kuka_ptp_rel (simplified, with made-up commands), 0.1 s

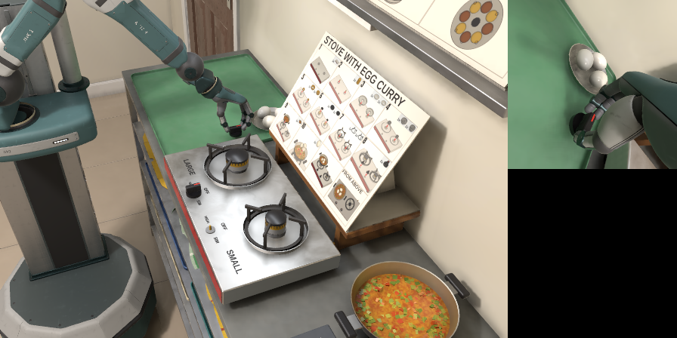R joints -77 35 105 1 -17, 189 583 46, 19 1 -98, -2 100 0, 31, tips 16 24 124, 21 70 125, 4 70 125. Torso joints 611. Base. Camera 1350 174 887, -72 29 -63, 37 93 0

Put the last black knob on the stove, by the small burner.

PTP_REL {A1 0.31, A2 -1.90, A3 -0.07, A4 1.94, A5 0.13}
GRIP(15.9)
